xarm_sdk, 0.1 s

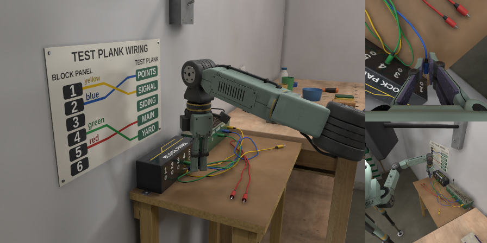R 745 201 938, 0 0 -100, -64 76 0, 10. Base. Camera 409 970 1304, 43 -86 -28, -90 -44 0
arm.set_servo_cartesian([744.6, 201.1, 938.4, -179.7, 0.1, -139.9])
arm.set_gripper_position(72)
base.move(0.0, 0.0, 0.0)

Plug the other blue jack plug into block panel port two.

arm.set_servo_cartesian([751.1, 203.4, 937.5, -180.0, 0.0, -156.0])
arm.set_gripper_position(3)
base.move(0.2, 0.0, 0.0)
